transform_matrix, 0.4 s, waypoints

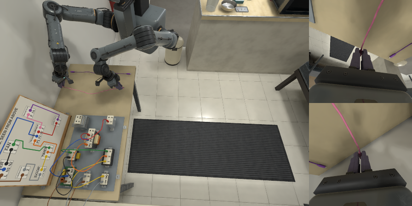R 585 -341 87, 29 -35 -89, 96 10 27, 10. L 424 53 100, -15 27 -95, -78 -62 -5, 10. Base. Camera 817 518 986, -39 -20 -90, -44 90 -1
right matrix: 0.002 0.958 0.286 0.585 0.933 0.101 -0.345 -0.341 -0.360 0.268 -0.894 0.087; gripper: 0.010
left matrix: 0.606 -0.782 -0.150 0.424 -0.736 -0.622 0.267 0.053 -0.302 -0.051 -0.952 0.100; gripper: 0.010
base: 0.000 0.000 0.000

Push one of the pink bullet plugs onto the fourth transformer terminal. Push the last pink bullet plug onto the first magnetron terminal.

right matrix: 0.330 0.828 0.453 0.619 0.944 -0.274 -0.186 -0.304 -0.030 0.489 -0.872 0.106; gripper: 0.000
left matrix: 0.836 -0.544 -0.073 0.456 -0.538 -0.839 0.087 0.065 -0.108 -0.033 -0.994 0.136; gripper: 0.000
